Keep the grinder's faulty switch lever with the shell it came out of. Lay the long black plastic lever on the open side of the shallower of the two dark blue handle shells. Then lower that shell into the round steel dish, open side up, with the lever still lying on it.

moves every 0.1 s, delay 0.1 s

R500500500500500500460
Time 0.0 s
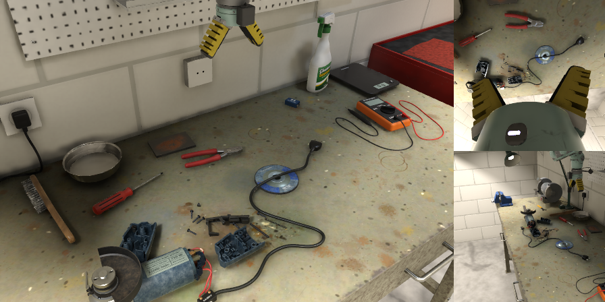C536 R502582460500600501585500553087e536524438

R500500498500499500460
R501499495499497500460
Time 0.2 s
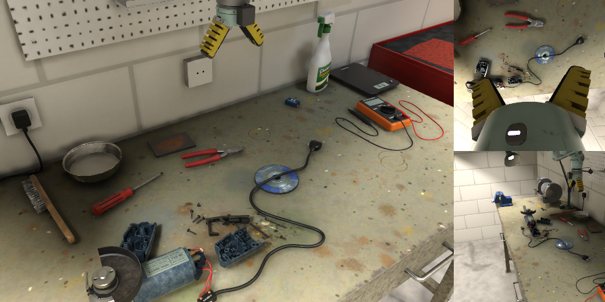C536 R502582459500600501585500553086e537524438

R502498489499493499460
R503498483499489499460
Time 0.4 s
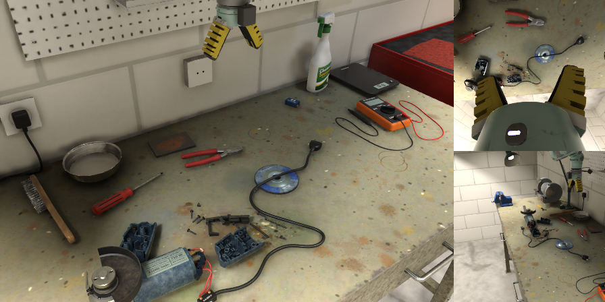C536 R502581457501600500582500557073e537523437

R504498479498486498460e509503499
R505497476497484497460e509507501
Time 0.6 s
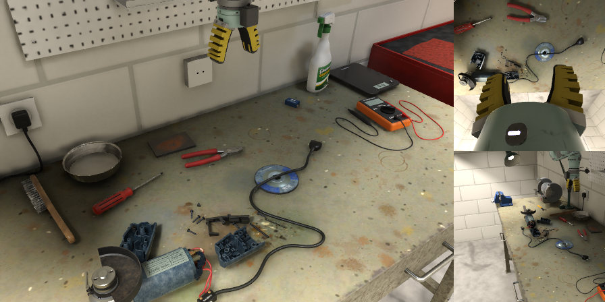C536 R503581453502600499576500565057e539524437

R506497474497483497462e507507500
R506497474498483497500
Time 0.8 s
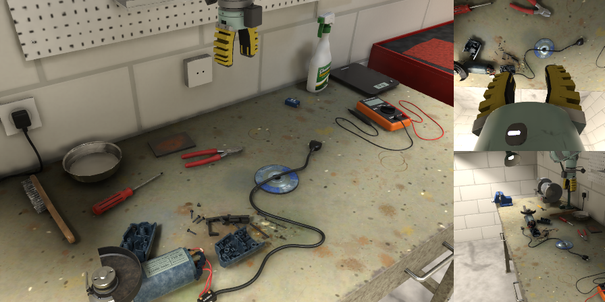C536 R505580445505600497564499577036e541525437

R505497474498483497500
R504496473497482498500
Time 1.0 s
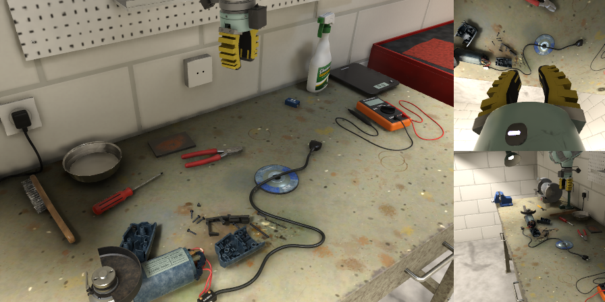C536 R505579440507600496553499585021e541525435

R505496473498482497500
R506497474498483496500
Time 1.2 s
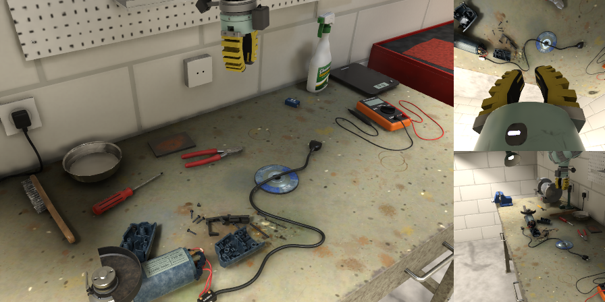C536 R506578435509600496544500590021e542525434

R505497474498483496500
R505497474499483497500
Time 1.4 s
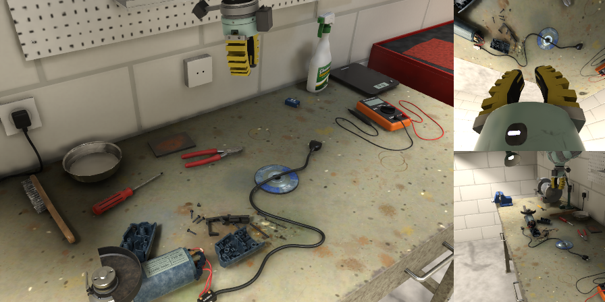C536 R507578429513599496532500595021e541525432

R505496474499483497500
R505496474499483497500
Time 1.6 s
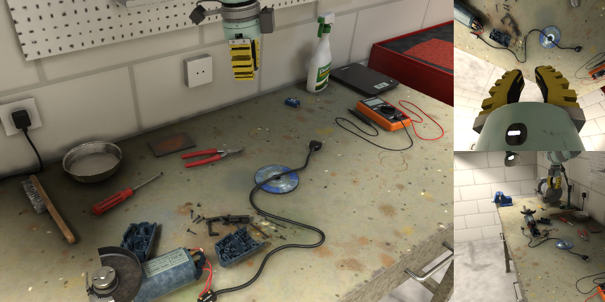C536 R508577423515599497520500598021e540524429

R504497475499484497500
R503497478499486497500
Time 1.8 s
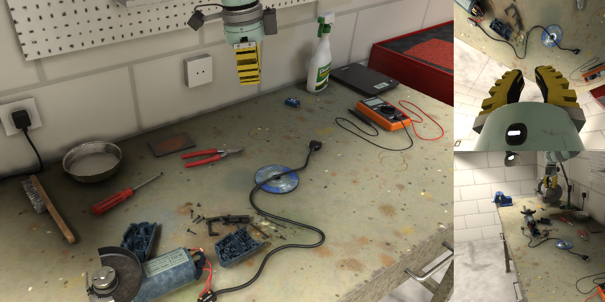C536 R509576418518598499507500600021e539524427

R503498484500489497500
R502498489500492498500
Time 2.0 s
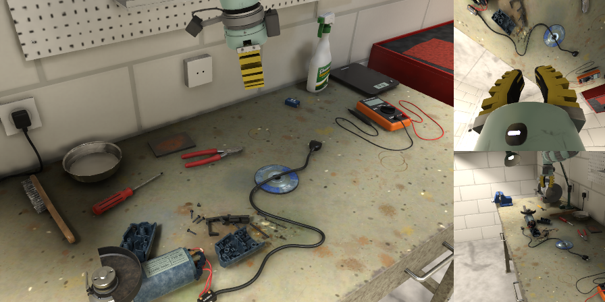C536 R510576414520598501498500600021e538523425

R501499493
hold
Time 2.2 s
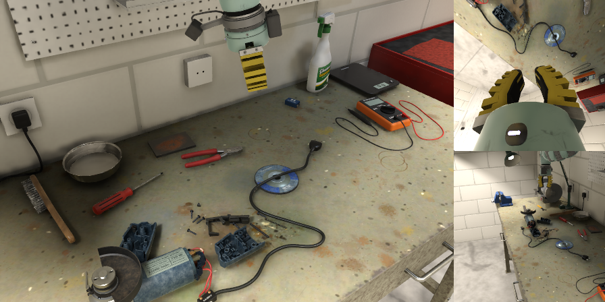C536 R510576412521598502494500600021e537522424

R500500500500500500500
hold
hold
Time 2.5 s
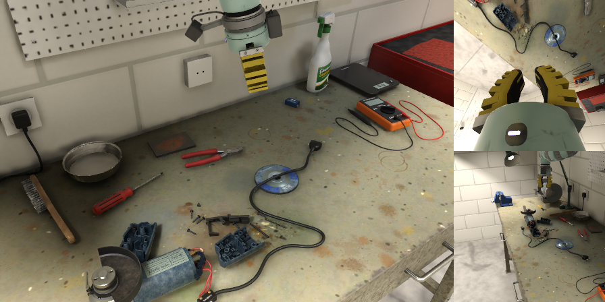C536 R510576412521598502494500600021e537522424

R500501500
R500504500e500502500
R500508500e500507499
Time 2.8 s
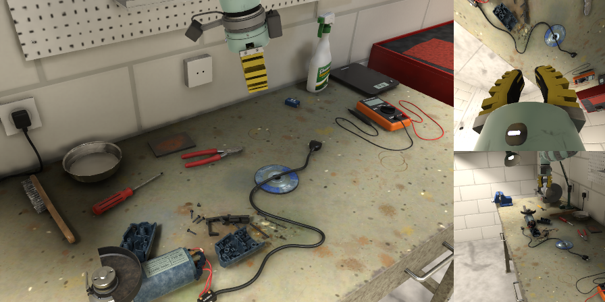C536 R510576412521598502494500600021e537523424

R500512500e500512499
R500515500e500516500
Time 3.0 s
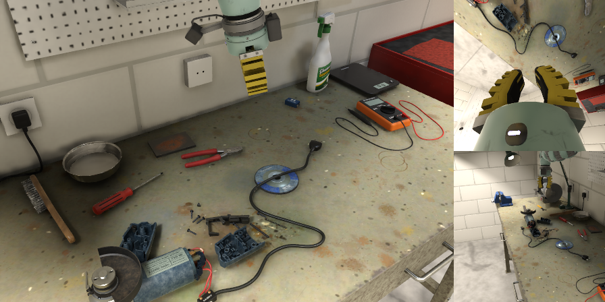C536 R510579412521598502494500600021e537525424

R500519500e500519501
R500523499e500521501
